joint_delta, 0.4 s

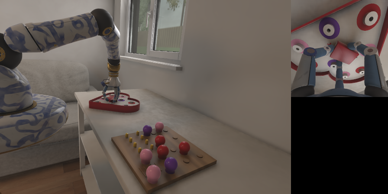R joints -11 63 50 84 -54 58 -26, 462 361 45, 0 2 -100, -18 98 2, 41, tips 0 -23 144, 29 15 145, -27 15 145. Torso joints 535. Camera 287 -603 352, 36 89 -27, 93 -36 8

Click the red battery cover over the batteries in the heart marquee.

R499496500498507507497487t500502500i495497500m505497500
